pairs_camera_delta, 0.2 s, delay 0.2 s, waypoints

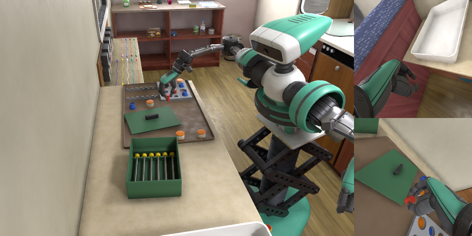R -49 -122 1478, 0 85 53, -94 19 -30, 15, tips 15 31 124, 24 60 125, 6 61 125, -11 42 56, -22 42 51. L 424 227 711, 0 84 54, 52 -46 72, 4, tips 15 -33 124, 16 -61 125, 6 -43 74, -10 -40 66, -21 -39 60. Base. Camera 779, 0 -84 -54

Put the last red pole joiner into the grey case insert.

R: position x=+20 y=-26 z=+42 rotation rx=+0.2 ry=-0.4 rz=-0.3 grip=-14 thumb thumb_x=+2 thumb_y=+13 thumb_z=-4 index index_x=-1 index_y=-7 index_z=-2 middle middle_x=+0 middle_y=-6 middle_z=-2 ring ring_x=+0 ring_y=+0 ring_z=+0 little little_x=+0 little_y=+0 little_z=+0 | L: position x=+0 y=+0 z=+0 grip=-1 thumb thumb_x=+0 thumb_y=-1 thumb_z=+0 index index_x=+0 index_y=+0 index_z=+0 middle middle_x=+0 middle_y=+0 middle_z=+0 ring ring_x=+0 ring_y=+0 ring_z=+0 little little_x=+0 little_y=+0 little_z=+0 | base forward=+0 left=+0 turn_left=+0.0
